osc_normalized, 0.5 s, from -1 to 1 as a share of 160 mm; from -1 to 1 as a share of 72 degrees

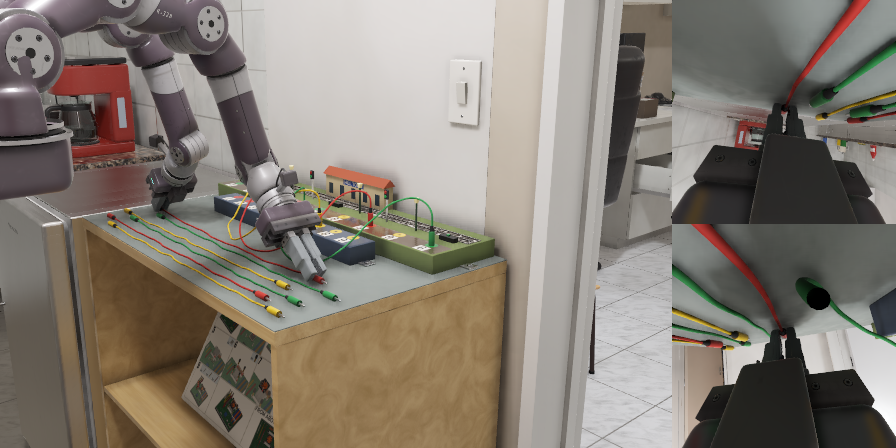R 470 -272 21, 1 -74 -67, 100 1 1, 10. L 465 327 20, -1 74 -67, -100 -1 0, 10. Base. Camera -167 -1174 408, 58 77 -27, 80 -61 -1

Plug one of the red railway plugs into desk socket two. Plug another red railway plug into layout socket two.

[0.132, 0.364, 0.533, 0.122, -0.247, -0.115, 1.00, 0.030, -0.034, 0.470, -0.062, -0.237, 0.149, 1.00, 0.000, 0.000, 0.000]
